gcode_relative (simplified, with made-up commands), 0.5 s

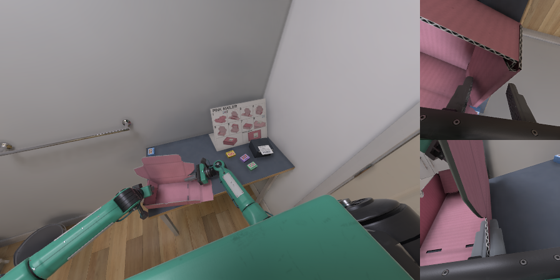R 561 -33 811, 17 92 -34, 98 -20 -3, 2. L 552 185 831, 56 -11 -82, 0 99 -13, 53. Base. Camera 130 -25 1556, 66 -23 -72, -33 -94 0

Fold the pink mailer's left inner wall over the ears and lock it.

T1 G91 G1 X0.0 Y0.0 Z0.0 A0.0 B0.0 C0.0 S0.3
T2 G91 G1 X4.1 Y-1.4 Z0.3 A3.0 B-1.7 C-4.2 S52.0
